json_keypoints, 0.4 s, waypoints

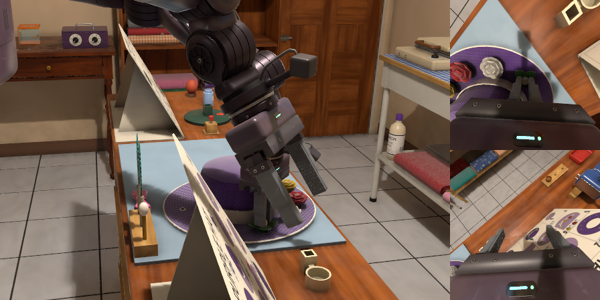R 611 -305 244, 51 -24 -82, -42 -91 0, 89. L 585 27 42, 0 0 -100, -52 -85 0, 14. Base. Camera 517 -929 546, -1 93 -36, 100 2 2
{"right": {"points": [549.2, -276.7, 342.8, 633.8, -255.5, 243.8, 588.2, -355.0, 244.0]}, "left": {"points": [584.9, 27.1, 162.3, 576.1, 12.6, 42.3, 593.8, 41.5, 42.3]}, "base": [0.0, 0.0, 0.000]}

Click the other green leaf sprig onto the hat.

{"right": {"points": [549.1, -276.6, 342.7, 633.7, -255.4, 243.8, 588.1, -354.9, 244.0]}, "left": {"points": [584.1, 26.8, 157.5, 571.5, 6.3, 37.4, 597.1, 48.0, 37.6]}, "base": [-0.1, 0.0, 0.000]}
